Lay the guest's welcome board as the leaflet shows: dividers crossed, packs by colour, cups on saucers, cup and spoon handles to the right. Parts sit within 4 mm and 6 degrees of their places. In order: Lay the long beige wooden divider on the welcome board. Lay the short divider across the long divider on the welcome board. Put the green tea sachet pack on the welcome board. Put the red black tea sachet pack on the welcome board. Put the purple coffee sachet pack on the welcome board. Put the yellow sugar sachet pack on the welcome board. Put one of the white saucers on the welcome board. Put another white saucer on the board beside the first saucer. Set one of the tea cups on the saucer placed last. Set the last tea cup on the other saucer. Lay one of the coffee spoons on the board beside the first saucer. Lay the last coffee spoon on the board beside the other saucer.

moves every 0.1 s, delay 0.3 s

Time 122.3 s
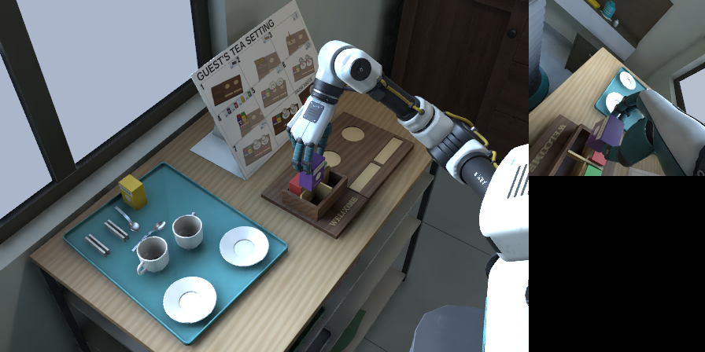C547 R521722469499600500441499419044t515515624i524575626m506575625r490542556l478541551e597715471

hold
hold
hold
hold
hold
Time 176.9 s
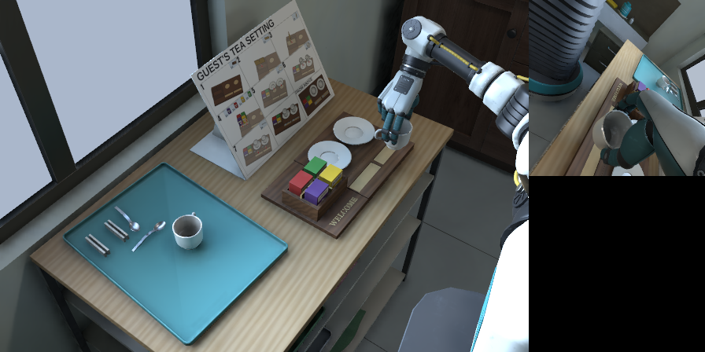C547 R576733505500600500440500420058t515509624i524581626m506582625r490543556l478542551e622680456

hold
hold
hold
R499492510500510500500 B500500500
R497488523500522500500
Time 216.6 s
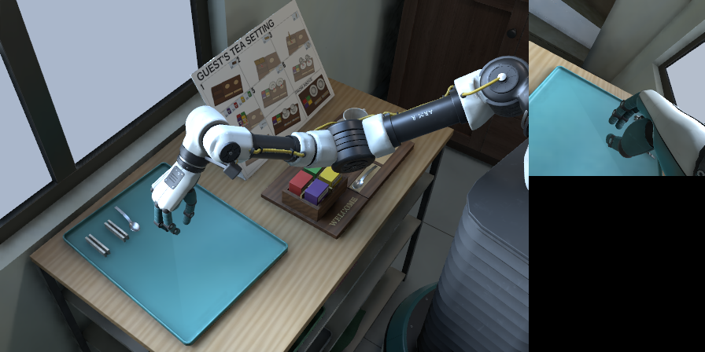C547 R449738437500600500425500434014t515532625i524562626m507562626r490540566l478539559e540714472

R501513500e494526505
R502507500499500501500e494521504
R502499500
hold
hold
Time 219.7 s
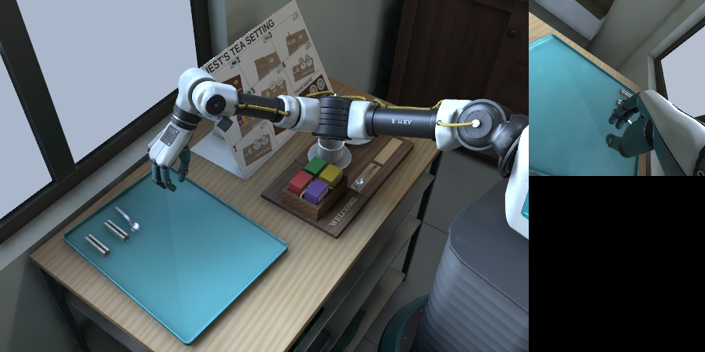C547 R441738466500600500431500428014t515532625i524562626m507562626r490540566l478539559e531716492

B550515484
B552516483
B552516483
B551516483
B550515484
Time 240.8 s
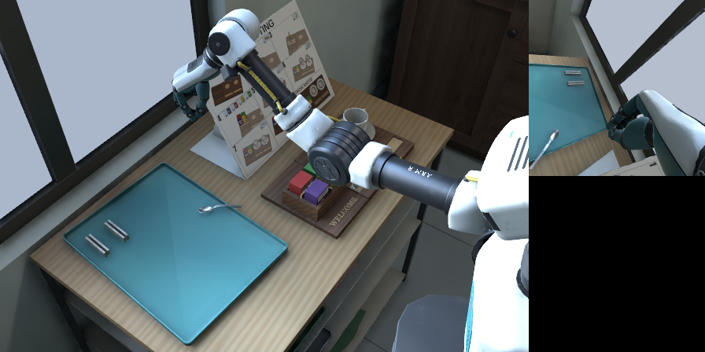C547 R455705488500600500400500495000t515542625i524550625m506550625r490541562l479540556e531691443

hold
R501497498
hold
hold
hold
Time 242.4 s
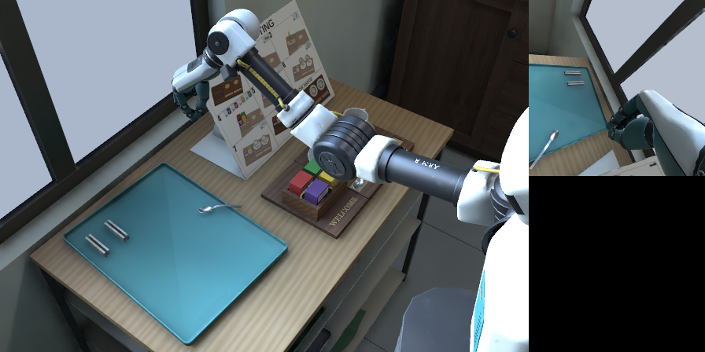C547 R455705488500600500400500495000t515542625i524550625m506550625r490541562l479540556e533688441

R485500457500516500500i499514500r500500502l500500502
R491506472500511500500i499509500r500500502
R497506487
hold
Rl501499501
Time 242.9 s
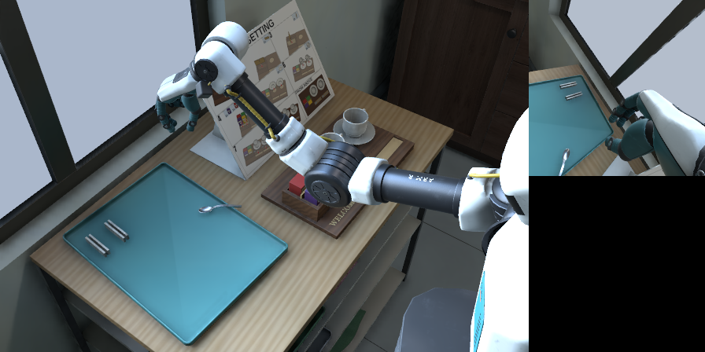C547 R449700471499600500402499517026t515526624i525567625m506568625r490541564l478540558e528696430

hold
hold
hold
B500500499
B503504489
R501498499 B508510472
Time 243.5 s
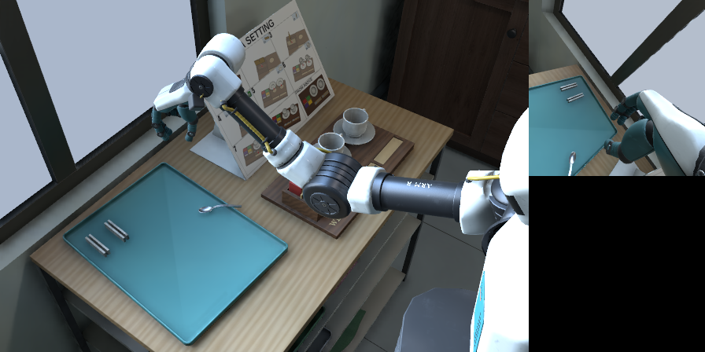C547 R448702468499600500402499522032t515523624i524570625m506570625r490541566l479539560e527698428

B513516454
B516519444
B517520442
B515517448
B511512463
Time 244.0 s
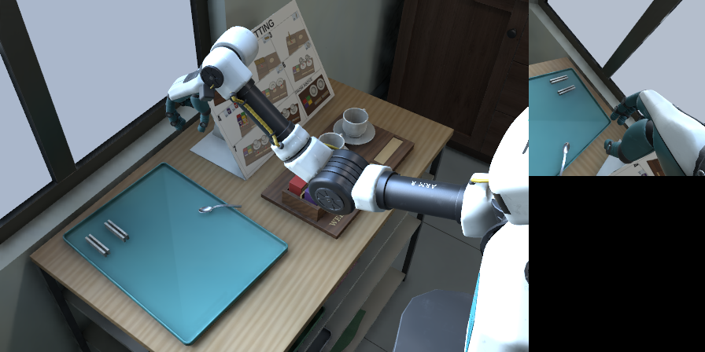C547 R458702480500600500405499533032t515523624i524570625m506570625r490541566l479539560e531698430

B505506482
B503505486
B505510473
B509517455
B512522444
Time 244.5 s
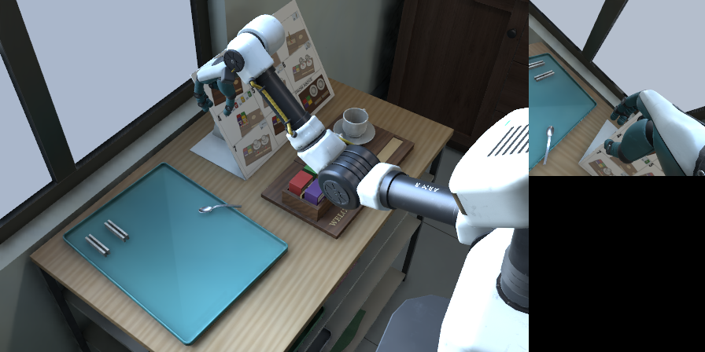C547 R469703491499600500410499544032t515523624i524570625m506570625r490541566l479539560e536698434

B512523443
B511520450
B508514464
B504506483
hold
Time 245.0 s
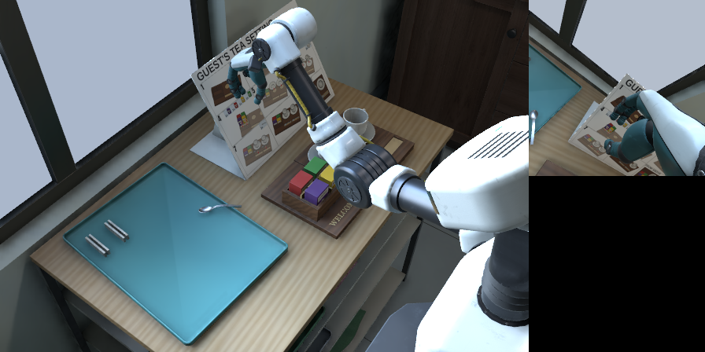C547 R488702502500600500419500559032t515523624i524570625m506570625r490541566l479539560e544698434

hold
hold
R498498497
hold
hold
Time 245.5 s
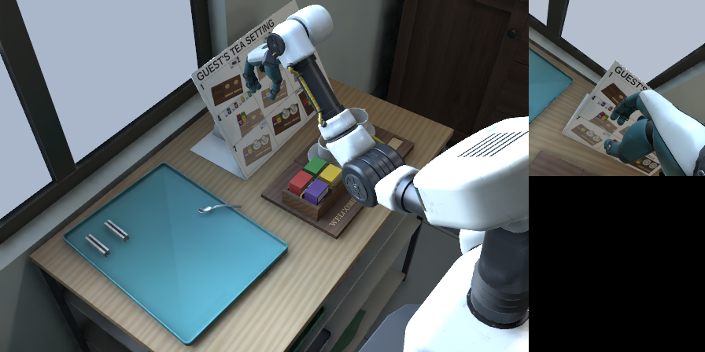C547 R493703505499600500421499562032t515523624i524570625m506570625r490541566l479539560e546698434

hold
hold
R489505488500506500500
R477515476500511500500
R465531465500516500500
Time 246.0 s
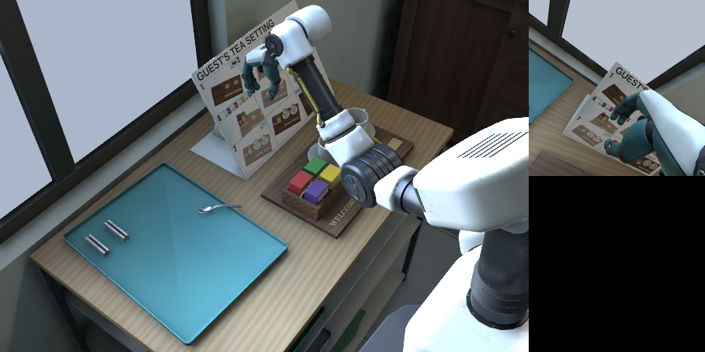C547 R492703505500600500421499562032t515523624i524570625m506570625r490541566l479539560e546698434

R461542461500519500500
R459550459500521499500
R460550460500520499500
R460550460500520500500
R461552461500520500500
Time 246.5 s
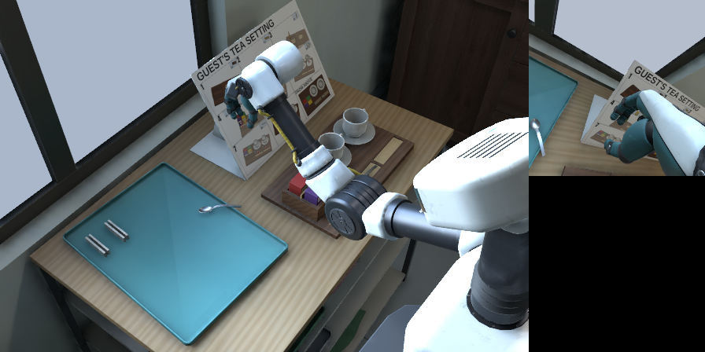C547 R477718490500600500440500580032t515523624i524570625m506570625r490541566l479539560e536710417

R463553463501519500500
R468551468501516500500
R477542477500511500500
R487530486500506500500
R496515494
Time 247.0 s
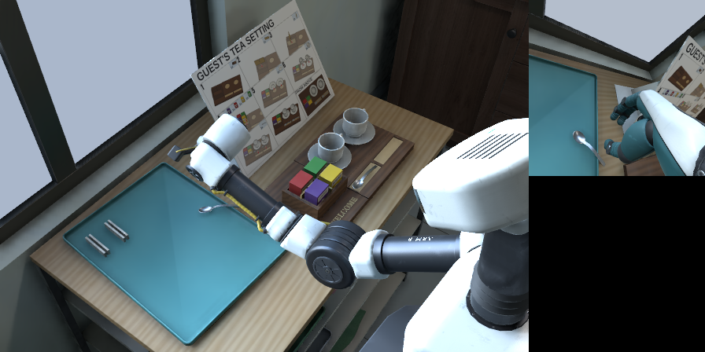C547 R461741473500600500465500594032t515523624i524570625m506570625r490541566l479539560e529714401

hold
hold
R500498499
hold
hold
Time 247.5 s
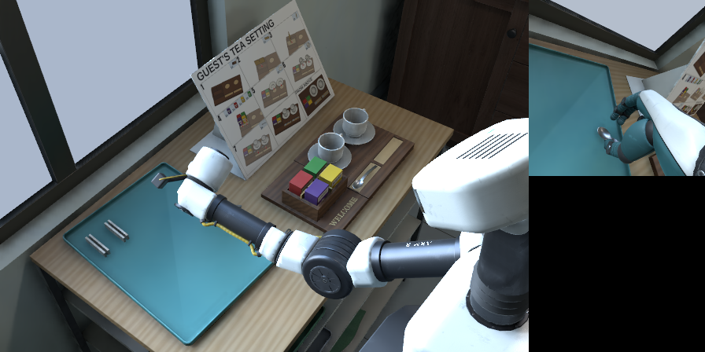C547 R457752468500600500473500596032t515523624i524570625m506570625r490541566l479539560e527715396

R502508501500506500500
R503519503500510500500
R503526503500509500500
R501523502
R500514500
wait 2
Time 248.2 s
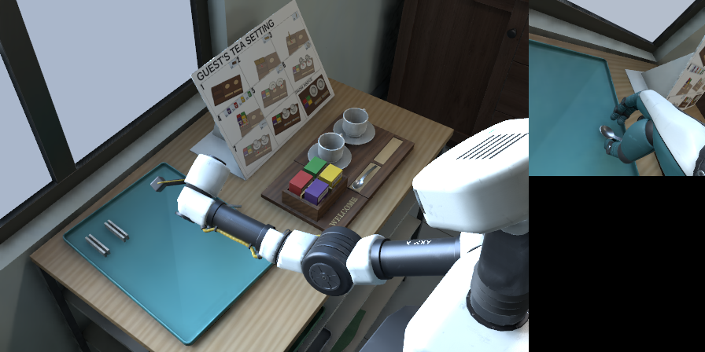C547 R457758469500600500481500598032t515523624i524570625m506570625r490541566l479539560e527714397

R501498498
hold
hold
Rt500505500i500495500m500496500
hold
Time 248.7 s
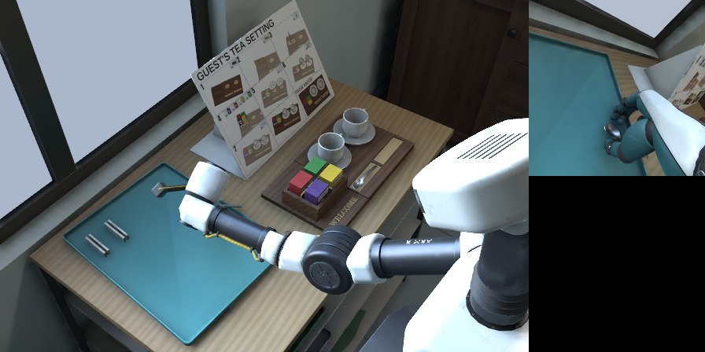C547 R457762470500600500482500598032t515523624i524570625m506570625r490541566l479539560e527714398

Ri500495500m500496500
Rt500504500i500495500m500496500
Rt500504500i500496500m500496500
Rt500504500m500496500
Rt500503499i500498499m500499499
Rt500504499i500498499m500499499r500500497l500500498
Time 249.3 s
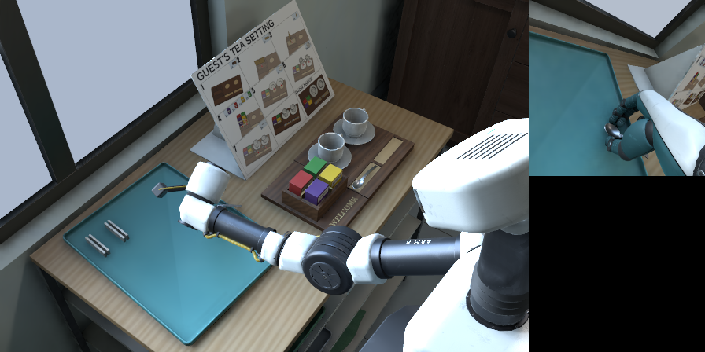C547 R457763470500600500482500598020t515529624i524564626m506565625r490541566l479539560e527714397

Rt500505499i500496499m500498499
Rl500500497
R498498499500498500500r500500497l500500497
R495498498501495500500m500499500
R491498498501491500500r500501498l500501498
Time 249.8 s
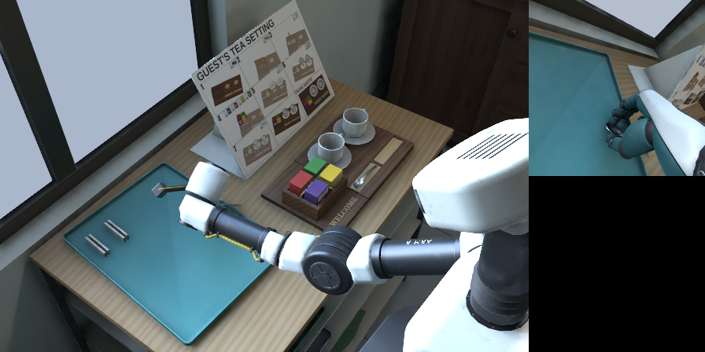C547 R457763470500600500482500598011t515534624i524560625m506561624r490541563l479539558e527714397

R488498496500488500500
R487498496500485500500m500499500
R487498495500482500500
R487499493500479500500
R487498492500477501500i500501500
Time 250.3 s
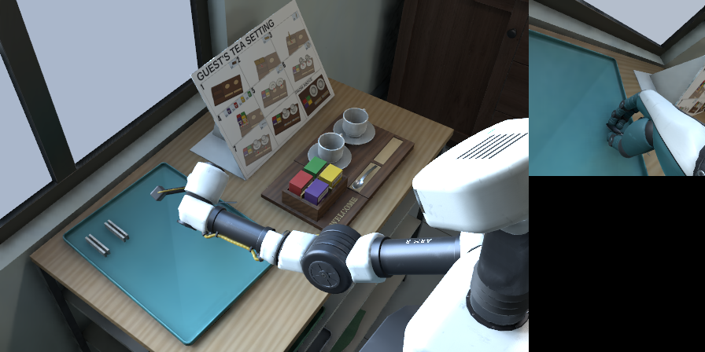C547 R454762469500600500470500595010t515535624i524559625m506561624r490541560l479540555e526712398

R488498491500475501500
R490498490500474500500t500499500r500500501l500500501
R492497490500476500500
R493498491500480500500t501500500
R496498494500486501500t500502500
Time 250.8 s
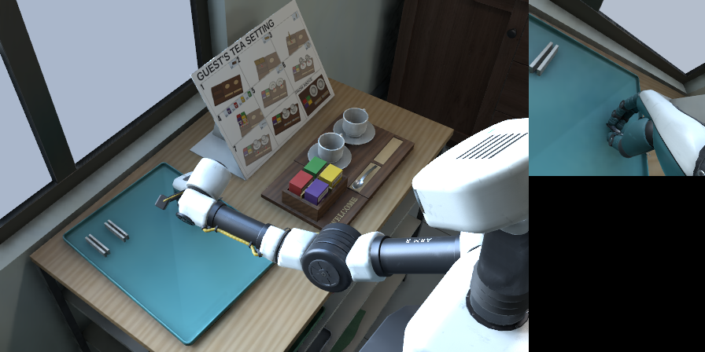C547 R448763466500600500441500581010t515535624i524559624m506560625r490541560l479540555e527713398

R498498495500491500500
R500498497500495500500r500500499
Ri500498500m500499500
Rt501500500
Rt500499500r500500501
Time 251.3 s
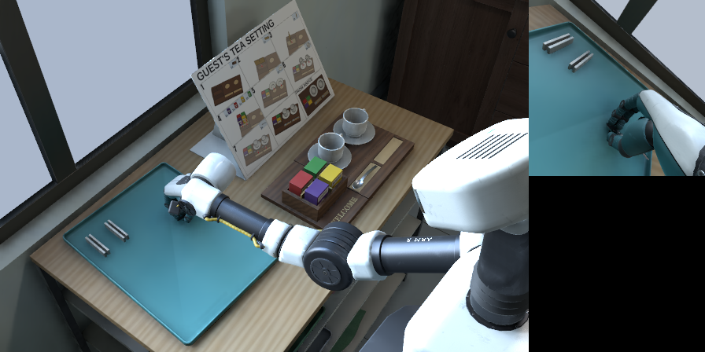C547 R445763463500600500420500560010t515535624i524560625m506560625r490541561l478540555e527713399

Rl501500501
Ri500500501
Rt500501500i500501500r500500499l500499500
Rt500499500m500501500l499500499
Rt500497500i500504499m500504500
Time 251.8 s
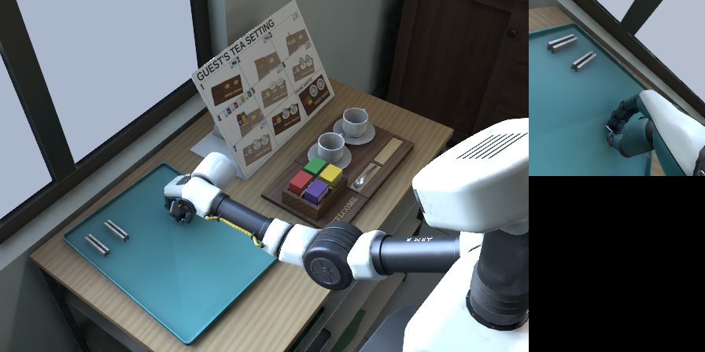C547 R445763463500600500419500558010t515534624i524558625m506560625r490541561l478540556e527713399

Rt500495500i500506500m500506500
Rt500493500i500507500m500506500r500500502l501500502
Ri500506501r500499503l501499503
Rm500503501r500499504
R500497499l500500502
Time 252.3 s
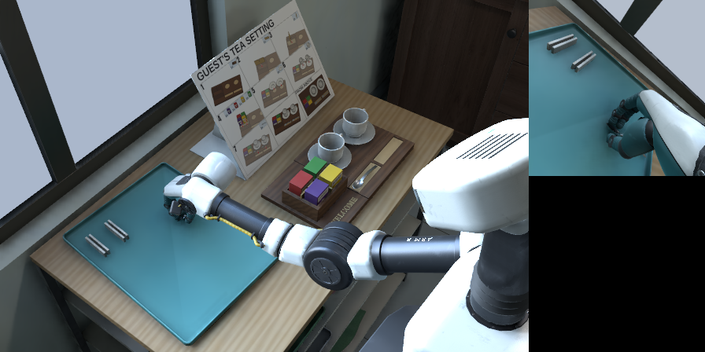C547 R445763463500600500419500558015t515532624i524562624m506563625r490541561l478540555e527713400

R502492501r500500502l500500502
R505486505t500499501
R509484510
R512488514r499500501
R513492514
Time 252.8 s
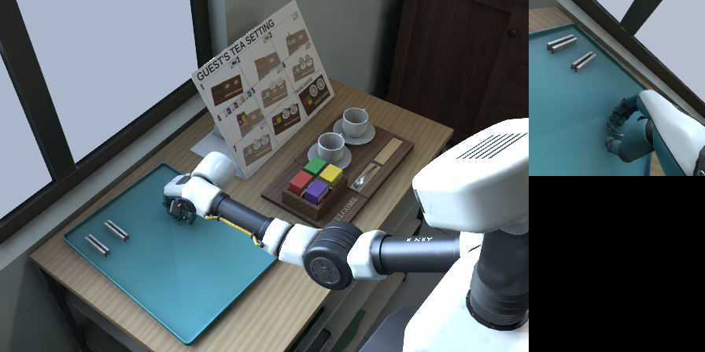C547 R445762463500600500419500558026t515527624i524567625m506568626r491540565l478539559e527713400

R511495512
R507496507
hold
hold
hold
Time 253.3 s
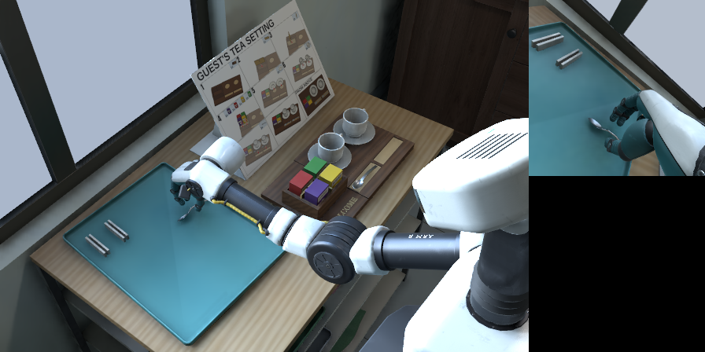C547 R450757470500600500419500558027t515526625i524567625m506568626r490540566l478539560e530714403

R496498490
R493498481
R490500474
R490501475
R494502483
R500502491
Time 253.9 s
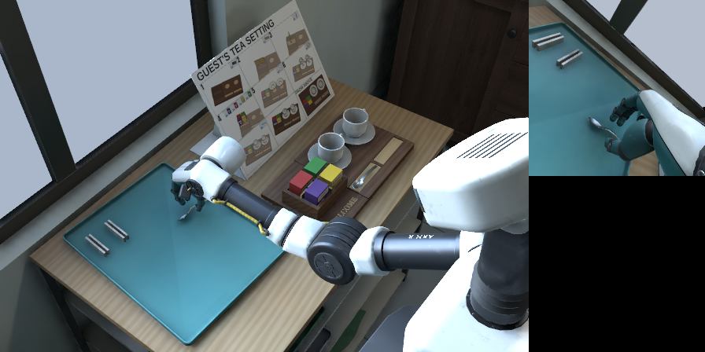C547 R449757466500600500419500558027t515526625i524567625m506568626r490540566l478539560e529715400

R504502496
R505502495
R505501495
R505501494
R506501495
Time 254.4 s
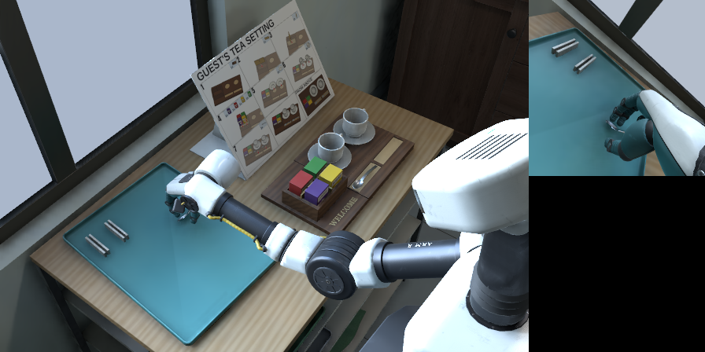C547 R448759461500600500419500558027t515526625i524567625m506568626r490540566l478539560e529717397

R506501495
R504500496
R503499497
R502495498
R501489500
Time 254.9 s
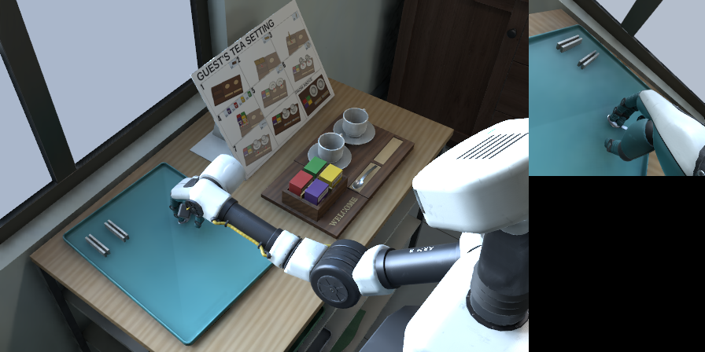C547 R450760459500600500419500558027t515526625i524567625m506568626r490540566l478539560e531720394

R501487510
R501490520
R503494528
R502496527
R502497518
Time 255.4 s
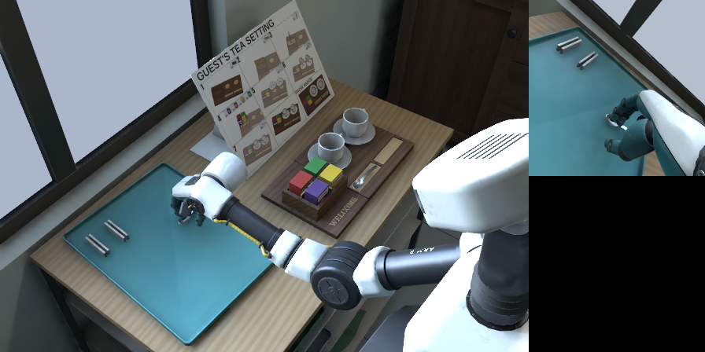C547 R451757460500600500419500558027t515526625i524567625m506568626r490540566l478539560e531719397

hold
hold
hold
hold
R500504498500503500500t500506500i500495500m500494500
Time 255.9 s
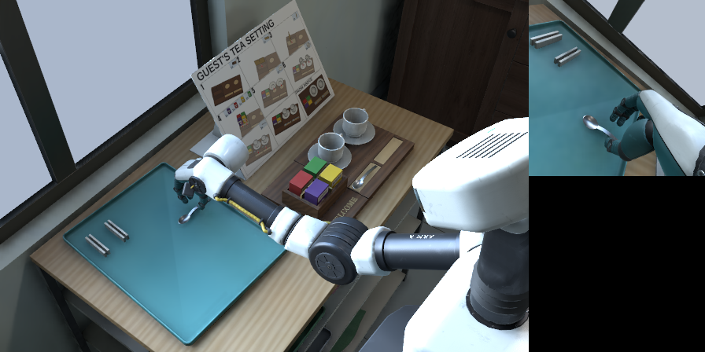C547 R451757470500600500419500558027t515526625i524567625m506568626r490540566l478539560e530715403

R500509498500506500500
R500514498500506500500i500495500
R500513498t500506499m500497499r500500499l501500499
R500509499t500501500m500499500r501500500l501500500
hold
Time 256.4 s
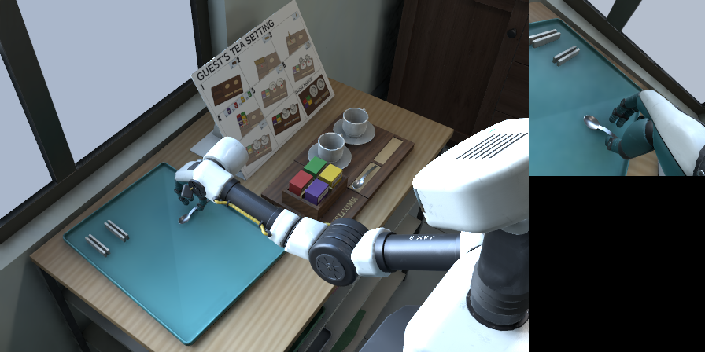C547 R451759469500600500421500561019t515530625i524564625m506564626r490540566l478539560e530715403

Rt500498500r500500501
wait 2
R501498498t500505500i500495500m500494500
R501497498t500505500
Rt500505500i500494500m500494500
Rt500505500i500494500m500494500
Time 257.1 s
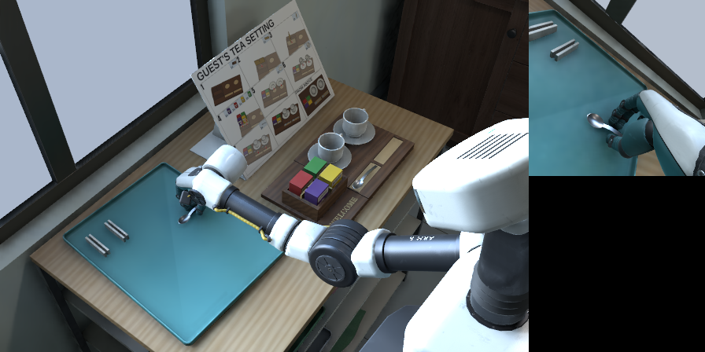C547 R451763470500600500423500563014t515532624i524562625m506561626r490540566l479539560e530715402

Rt499500500i500494500m500496499
Rt500503499i499498499m500498499
Rt501507497i499498498m500497497r500500497l500500498
R500498499t501509497m500498498l500500497
Rt501509497i499497499m500496498r500500497
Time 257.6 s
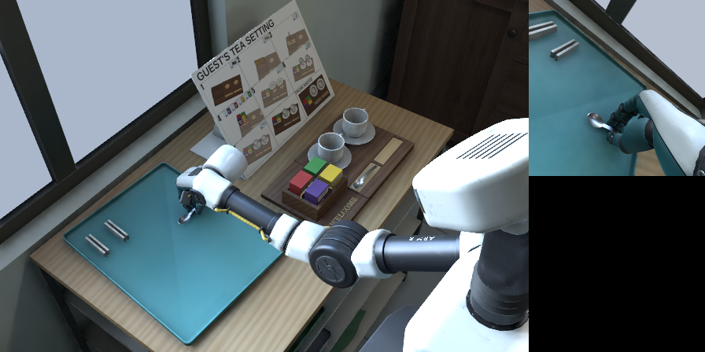C547 R451762469500600500423500563004t515535625i525554626m506554626r490540566l479539560e530716402

R500496499t500507498r500500497l500500497
R500488499
R500481499
R500482498m499496499r500501498l500501498
hold
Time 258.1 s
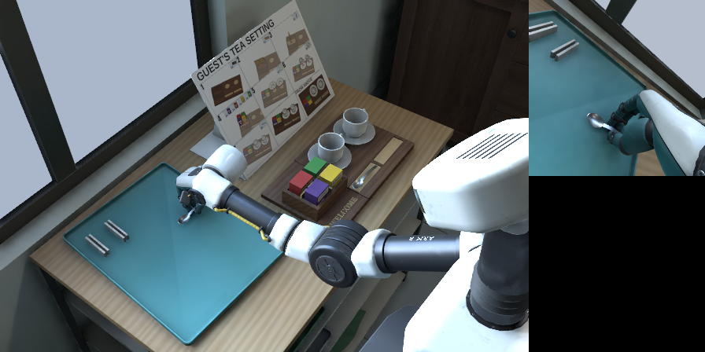C547 R451762469500600500423500563003t515537624i524555626m507555625r490540563l479539557e530715402

hold
Rt501507498r500501499
hold
hold
hold
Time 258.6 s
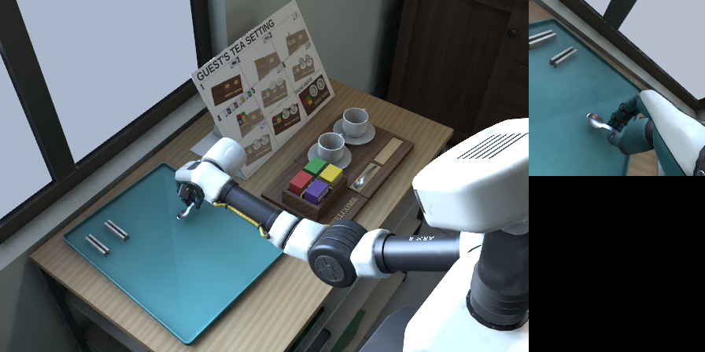C547 R451757469500600500423500563003t515537624i524555626m506554626r490541560l478540554e530715402

R501497500
hold
hold
hold
R506479501501495500500
R515460504500489500500
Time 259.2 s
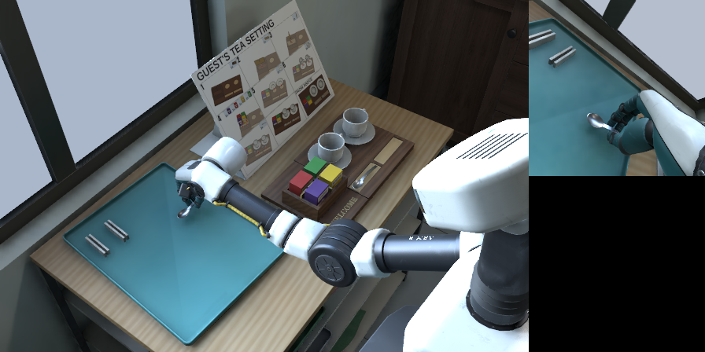C547 R451757470500600500423500563003t515537624i524555626m506554626r490541559l478540554e530715402

R533450511500477500500
R549457516500467500500
R561468521500461500500
R566477522500461500500
R568484523499466500500
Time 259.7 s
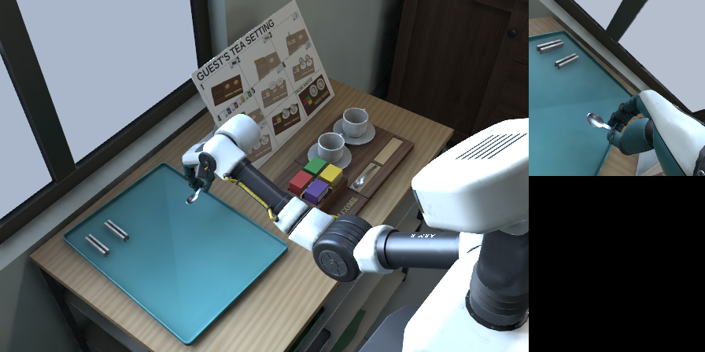C547 R459744473500600500412500547003t515537624i524555626m506554626r490541559l478540554e532716406

R569489523499471500500
R570492524499477500500
R570495523499482500500
R571497524499489500500
R571498524
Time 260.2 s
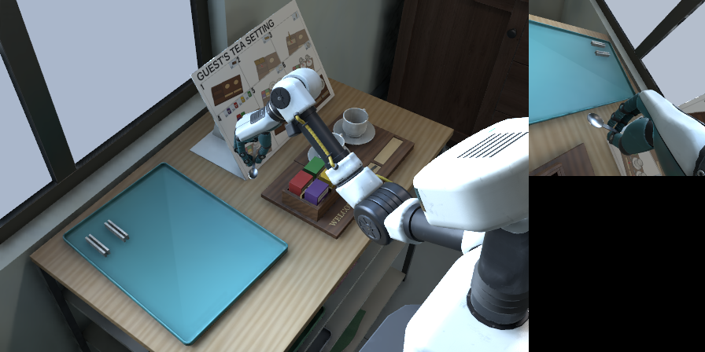C547 R493736487500600501400500490003t515537624i524555626m506554626r490541559l478540554e558716430

R570499524500501500500
R570499523500507500500
R569500523500514500500
R569501523499519500500
R568504523500525500500
